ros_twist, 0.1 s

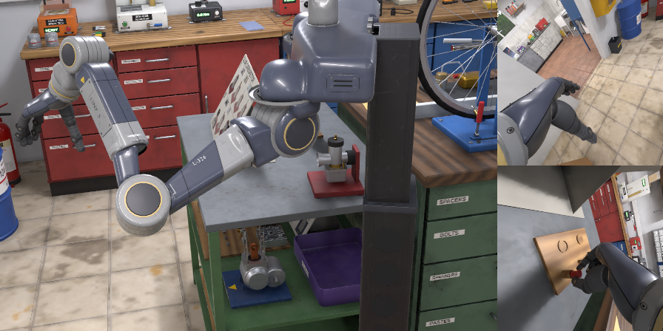R 155 -870 62, -24 -30 -92, 78 -63 0, 6, tips 15 32 125, 15 62 126, 6 44 75, -10 40 66, -21 39 60. L 555 198 410, 5 -8 -100, -98 19 -7, 96, tips 15 12 123, 21 -106 124, 4 -106 125, -13 -107 122, -28 -104 102. Base. Camera -88 1302 900, 20 -89 -42, -98 -20 -4

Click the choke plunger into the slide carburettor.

right_twist: {linear: {x: 0.000, y: 0.000, z: 0.000}, angular: {x: 0.00, y: 0.00, z: 0.00}}
right_gripper: {position: 0.004}
right_thumb: {thumb_x: 0.000, thumb_y: 0.000, thumb_z: 0.000}
right_index: {index_x: 0.001, index_y: -0.018, index_z: 0.000}
right_middle: {middle_x: 0.000, middle_y: 0.000, middle_z: 0.000}
right_ring: {ring_x: 0.000, ring_y: 0.000, ring_z: 0.000}
right_little: {little_x: 0.000, little_y: 0.000, little_z: 0.000}
left_twist: {linear: {x: 0.000, y: 0.000, z: 0.000}, angular: {x: 0.00, y: 0.00, z: 0.00}}
left_gripper: {position: 0.096}
left_thumb: {thumb_x: 0.000, thumb_y: 0.000, thumb_z: 0.000}
left_index: {index_x: 0.000, index_y: 0.000, index_z: 0.000}
left_middle: {middle_x: 0.000, middle_y: 0.000, middle_z: 0.000}
left_ring: {ring_x: 0.000, ring_y: 0.000, ring_z: 0.000}
left_little: {little_x: 0.000, little_y: 0.000, little_z: 0.000}
cmd_vel: {linear: {x: 0.000, y: 0.000}, angular: {z: 0.00}}
